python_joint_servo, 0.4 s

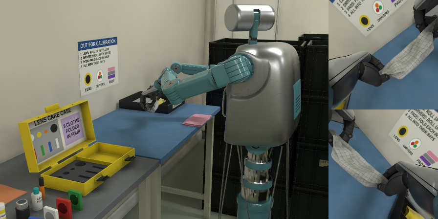R joints 69 31 -56 66 61 -56 6, 661 -198 939, 2 8 -100, 92 39 5, 0, tips 17 41 123, 22 57 125, 5 56 124. L joints 70 -1 -69 68 20 -83 75, 608 -23 939, 6 -5 -100, -97 -23 -5, 1, tips 17 -41 123, 21 -58 125, 4 -56 124. Torso joints 326. Base. Camera -384 1691 1462, 45 -86 -26, -89 -46 1
right.servo_j([1.196, 0.532, -0.986, 1.159, 1.065, -0.978, 0.097])
right.gripper.move(0.000)
right.move_thumb(0.017, 0.041, 0.123)
right.move_index(0.022, 0.057, 0.125)
right.move_middle(0.005, 0.056, 0.124)
left.servo_j([1.229, -0.014, -1.197, 1.181, 0.354, -1.457, 1.303])
left.gripper.move(0.001)
left.move_thumb(0.017, -0.041, 0.123)
left.move_index(0.021, -0.058, 0.125)
left.move_middle(0.004, -0.056, 0.124)
torso.move(0.326)
base.move(0.000, 0.000, 0.000)

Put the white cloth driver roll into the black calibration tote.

right.servo_j([1.196, 0.533, -0.986, 1.161, 1.065, -0.979, 0.098])
right.move_thumb(0.018, 0.063, 0.112)
right.move_index(0.020, 0.040, 0.117)
right.move_middle(0.005, 0.048, 0.121)
left.servo_j([1.229, -0.013, -1.196, 1.184, 0.354, -1.459, 1.304])
left.gripper.move(0.000)
left.move_thumb(0.019, -0.064, 0.112)
left.move_index(0.020, -0.040, 0.118)
left.move_middle(0.004, -0.049, 0.121)
base.move(0.003, -0.005, -0.006)
